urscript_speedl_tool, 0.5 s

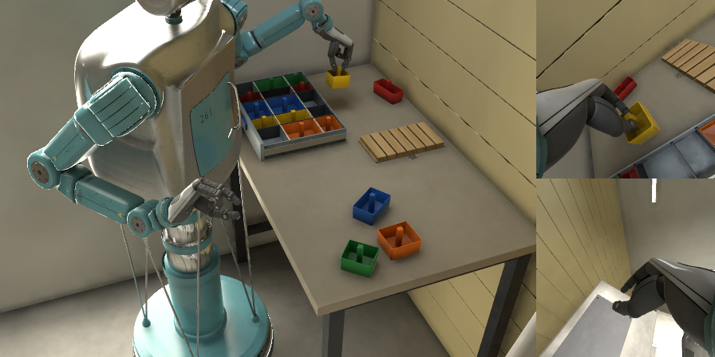R -94 816 929, 92 11 -38, 10 -99 -4, 11, tips 15 28 125, 15 65 126, 6 43 74. L 196 956 1750, -6 99 -15, -94 -11 -33, 2, tips 15 -35 124, 16 -58 125, 7 -45 62. Base. Camera 1107, -2 62 78, 100 3 0

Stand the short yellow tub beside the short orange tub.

speedl(in_tool([0.000, 0.000, 0.000, 0.00, 0.00, 0.00]), a=5) # right
rq_move(224) # right
set_thumb([0.000, 0.000, 0.000]) # right
set_index([0.000, 0.000, 0.000]) # right
set_middle([0.000, 0.000, 0.000]) # right
speedl(in_tool([0.086, 0.140, 0.055, -0.09, 0.09, 0.04]), a=5) # left
rq_move(255) # left
set_thumb([0.000, 0.000, 0.000]) # left
set_index([0.000, 0.000, 0.000]) # left
set_middle([0.000, 0.000, 0.000]) # left
set_base([0.000, 0.000, 0.000])
